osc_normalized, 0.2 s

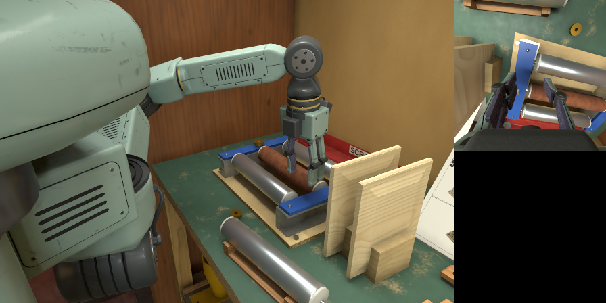R 662 -26 131, 7 -1 -100, 11 99 0, 52. Base. Camera 104 -343 477, 65 64 -42, 68 -73 -6

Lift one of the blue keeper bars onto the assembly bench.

[0.062, -0.103, -0.045, 0.024, 0.084, -0.267, 0.14, 0.000, 0.000, 0.000]
